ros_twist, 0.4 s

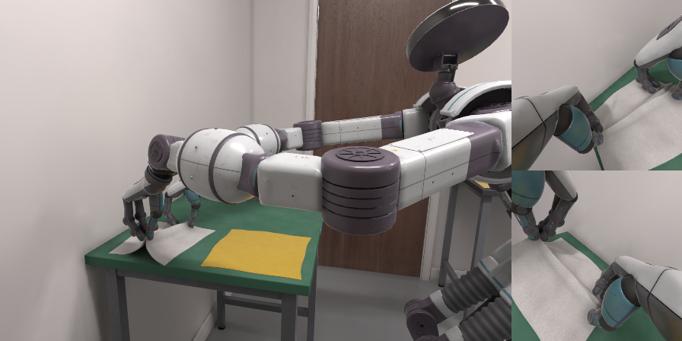R 908 166 23, -1 1 -100, 99 17 -1, 32, tips 21 32 153, 30 84 154, 6 84 154. L 918 357 64, 0 1 -100, -99 17 0, 0, tips 21 -45 153, 28 -63 155, 6 -58 153. Base. Camera 428 1098 413, 24 -95 -21, -97 -25 0

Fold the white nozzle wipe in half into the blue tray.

right_twist: {linear: {x: 0.000, y: 0.000, z: -0.009}, angular: {x: 0.00, y: 0.00, z: 0.00}}
right_gripper: {position: 0.030}
right_thumb: {thumb_x: 0.000, thumb_y: 0.006, thumb_z: 0.000}
right_index: {index_x: 0.000, index_y: 0.000, index_z: 0.000}
right_middle: {middle_x: 0.000, middle_y: -0.002, middle_z: 0.000}
left_twist: {linear: {x: 0.000, y: 0.000, z: 0.000}, angular: {x: 0.00, y: 0.00, z: 0.00}}
left_gripper: {position: 0.000}
left_thumb: {thumb_x: 0.000, thumb_y: 0.000, thumb_z: 0.000}
left_index: {index_x: 0.000, index_y: 0.000, index_z: 0.000}
left_middle: {middle_x: 0.000, middle_y: 0.000, middle_z: 0.000}
cmd_vel: {linear: {x: 0.000, y: 0.000}, angular: {z: 0.000}}
